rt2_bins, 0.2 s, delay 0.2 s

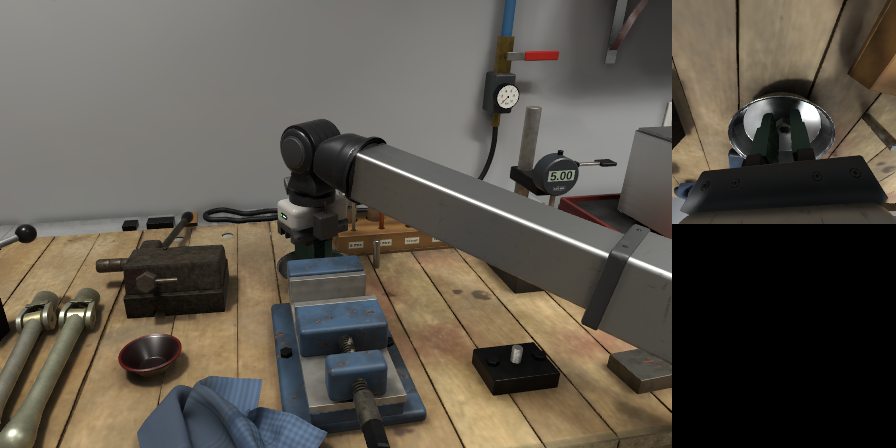R 1041 -119 32, 0 0 -100, -37 -93 -1, 17. Camera 595 455 412, 53 -75 -40, -82 -57 0

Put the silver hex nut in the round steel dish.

0 128 128 128 128 128 128 255
